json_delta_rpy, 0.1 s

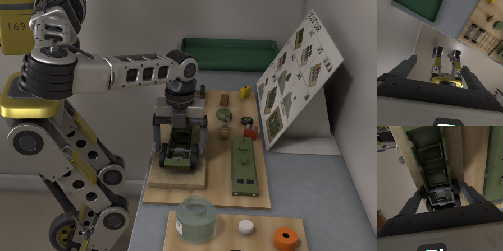R 318 -394 58, 0 0 -100, 98 -22 0, 95. L 306 152 342, 0 0 -100, 0 -100 0, 110. Base. Camera 178 -1336 662, 15 86 -50, 99 -16 1

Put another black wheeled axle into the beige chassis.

{"right": {"position": {"x": 0.0, "y": 0.0, "z": 7.9}}}
